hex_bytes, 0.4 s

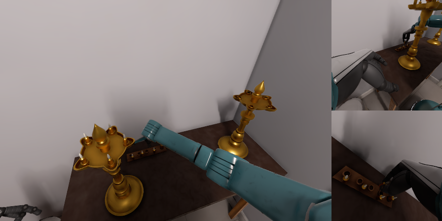R -88 586 473, 0 100 0, -21 0 98, 2, tips 15 33 124, 17 56 125, 6 45 64. L -392 503 101, 67 74 3, 5 0 -100, 48, tips 15 -4 125, 15 -90 126, 6 -44 74. Base. Head -18 38. Camera 652, 0 62 79, 100 0 0

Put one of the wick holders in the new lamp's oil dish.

6A28C34427F67FF84DFFF81A7FE7FD80080080080080080080080080080080080080A800800800800800800800800800800800800800800
